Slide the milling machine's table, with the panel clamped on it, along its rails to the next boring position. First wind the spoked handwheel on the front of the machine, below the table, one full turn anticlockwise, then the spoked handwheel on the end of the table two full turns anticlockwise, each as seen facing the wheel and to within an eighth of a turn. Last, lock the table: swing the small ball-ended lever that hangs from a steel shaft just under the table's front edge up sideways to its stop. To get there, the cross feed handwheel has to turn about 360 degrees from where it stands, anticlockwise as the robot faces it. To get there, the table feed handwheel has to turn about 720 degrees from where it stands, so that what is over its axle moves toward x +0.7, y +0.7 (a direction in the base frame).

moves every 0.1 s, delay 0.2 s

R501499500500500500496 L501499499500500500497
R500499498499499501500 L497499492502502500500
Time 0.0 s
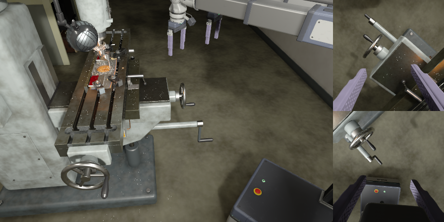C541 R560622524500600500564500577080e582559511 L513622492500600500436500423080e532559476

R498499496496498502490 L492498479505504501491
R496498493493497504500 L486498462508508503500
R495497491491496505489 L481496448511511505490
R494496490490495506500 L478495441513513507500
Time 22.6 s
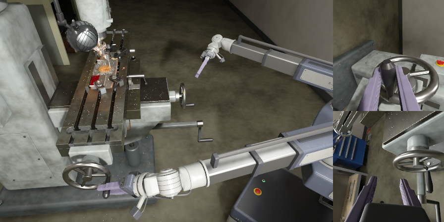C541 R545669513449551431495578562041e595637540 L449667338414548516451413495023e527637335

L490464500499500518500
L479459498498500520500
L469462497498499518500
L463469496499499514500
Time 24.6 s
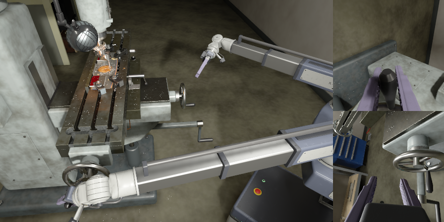C541 R545669513449551431494578562041e595637540 L416684334437575519422437492023e479637328

L543505504500500495500
L542491504499500507500
L540477504498500519500
L535468503498500525500
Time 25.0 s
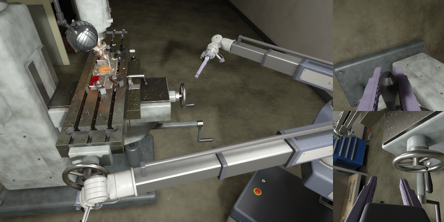C541 R544669513449551431495578562041e595637540 L430693335458588520409459491024e481637329

L530460502498500528500
L526456502498500529500
L520453502498500528500
L515451501497500527500
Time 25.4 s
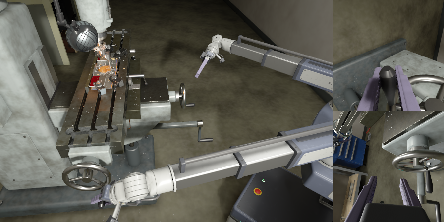C541 R544669513449551431495579562041e595637540 L444681336431570518428430493024e515637332

L507450501498500527500
L498449500498500526500
L486454498498499522500
L475460496498499519500
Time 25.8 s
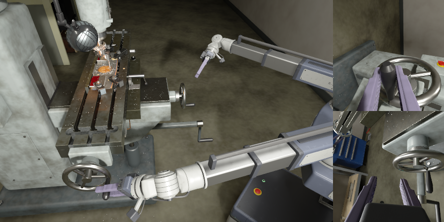C541 R544669513449551431495579562041e595637540 L448666336412545516454411496024e527637334

L464470496499500514500
L459478496499500510500
L456488496
L455496496500500501500
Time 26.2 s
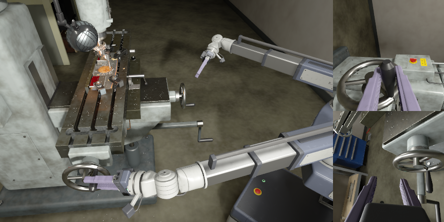C541 R545669513449551431495579562041e595637540 L440651335404522515477403498024e524637333

L455506496501500497500
L458515496501500493500
L462524496501500488500
R500499501500500501500 L467531497501500484500
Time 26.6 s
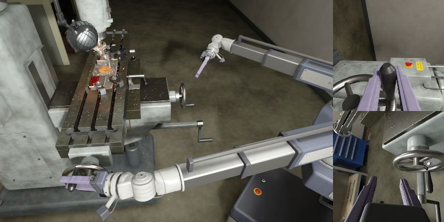C541 R545669513449551431495578562041e595637540 L422651333403521515478402498024e504637331

R498502502503501502500 L474539498502500480500
R495505504506503504500 L481544499502500476500
R489508505510505506500 L492549499502500473500
R484509507513506507497 L502550500502500471500
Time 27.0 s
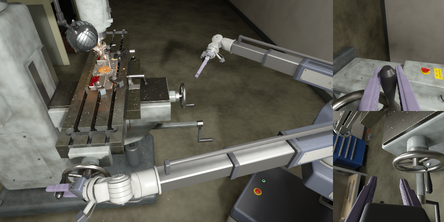C541 R544669514448551432494577563041e595637540 L412661332409539516460408496024e493637329

R479509507515505507500 L513549501502500470500
R476509508516505508500 L522544502502499470500
R472507507516504508500 L531538503502499471500
R469505506516504508500 L538531503502500473500
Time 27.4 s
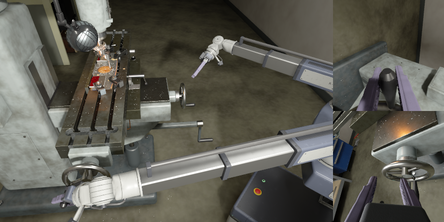C541 R537673516438557446492563577041e595637533 L415682332433572519426433493024e480637327

R465503505516503508500 L542519504501500482500
R461502503516502508500 L544507504
R458499502516501508500 L543492504499500506500
R456497500517500508500 L540478504498500518500
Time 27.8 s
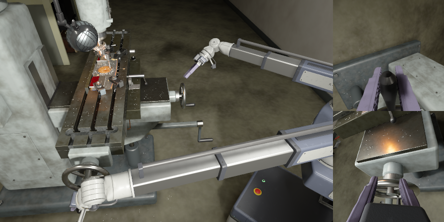C541 R526675518431560461490546588038e590637528 L426692333456587520410457491024e479637327

R453495496516499508500 L535468503498500525500
R451494493516499508500 L531461503498500527500
R450492490515499507500 L526456502498500528500
R453492488513498507500 L520455501497500526500
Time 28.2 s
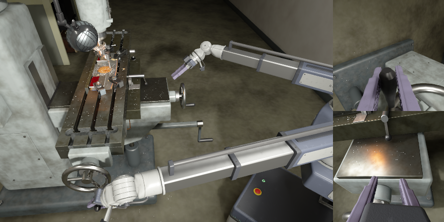C541 R508675518424560474486524596038e577637521 L440687335441579519419441492024e502637330

R459492488511498506500 L514460501498499522500
R469494490508499504500 L509467501498499517500
R484495494504499502500 L505480501499500510500
R495497498 L504490501
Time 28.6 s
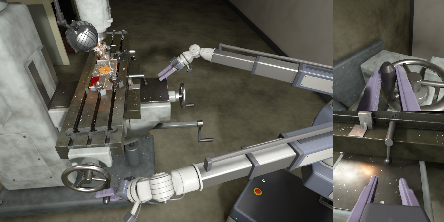C541 R487673513419556484482503598038e559637511 L449670335416552516447415495024e526637333

R501497500500500501500
R502498500
hold
L501497500
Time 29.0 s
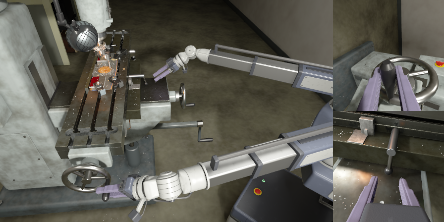C541 R484672512418556485482500598038e558637511 L449667335413547516452412496024e528637333

hold
hold
R501498500500500500500
L501497500500500500518
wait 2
R501499501
hold
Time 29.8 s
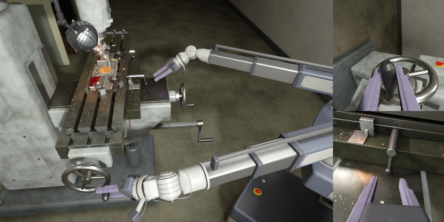C541 R484672512418555485482500598038e558637510 L449667335413547516452412495027e527637333

hold
R499500500 L504497500500500501500
R494502499500500498500 L511495499500500502500
R488506498501500496500 L519491498500500504500
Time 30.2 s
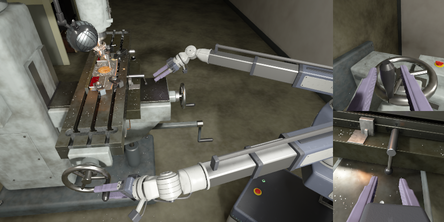C541 R484672512418556485482500598038e558637510 L449667335413547516452412495042e527637333

R482509498501500494500 L527487496499500506500
R479512497501500492500 L532485495499500507500
R478514497502500491500 L535485495499500507500
R480515496502500490500 L533487495500500506500
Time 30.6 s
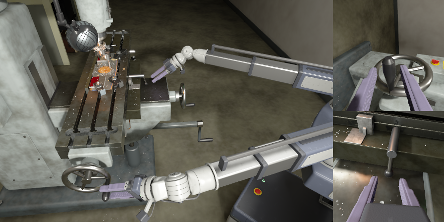C541 R479675511421560485482500598038e552637510 L455664334411543516456410496042e535637332

R484513497502500491500 L527489496500500505500
R490510499501500493500 L519492497
L510495499
R499501500 L504497500
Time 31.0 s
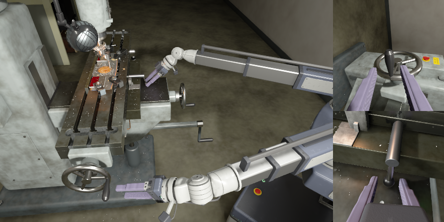C541 R471681509430570487482500598038e537637508 L469659332408535516464407496042e551637331

hold
R501499500500500500461
hold
R501498500
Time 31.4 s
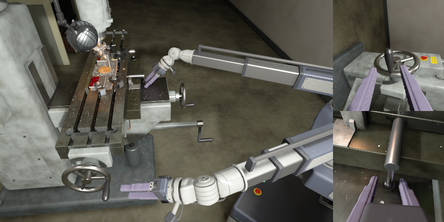C541 R470682509431572487482500598038e536637508 L470659332407534516465406496042e552637331

hold
hold
hold
hold
